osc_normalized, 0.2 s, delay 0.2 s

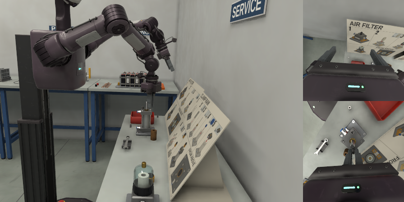R 494 -18 155, 0 0 -100, 65 76 0, 9. L 611 254 323, 45 2 -89, 4 -100 0, 110. Base. Camera 485 -1218 462, 1 97 -23, 100 0 4

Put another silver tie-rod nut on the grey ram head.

[0.005, -0.008, -0.017, 0.000, 0.000, 0.000, 1.00, 0.000, 0.000, 0.000, 0.000, 0.000, 0.000, -1.00, 0.000, 0.000, 0.000]
